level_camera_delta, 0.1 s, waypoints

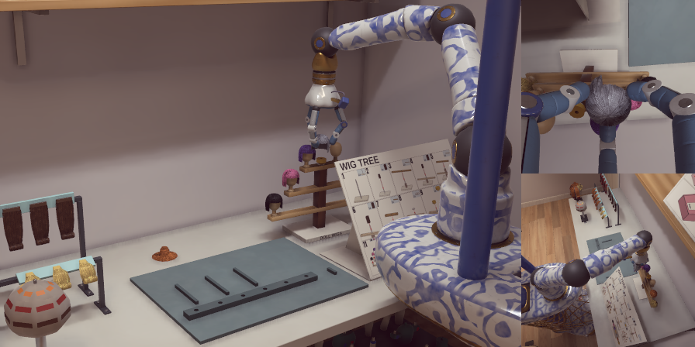R 162 452 1723, -1 100 1, -100 -1 0, 41, tips 0 -29 146, 25 15 147, -25 14 147. Base. Camera 747, 0 30 95, 100 -1 0

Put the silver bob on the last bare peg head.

R508495510500479499486t500505499i494496498m506497498 B500500500
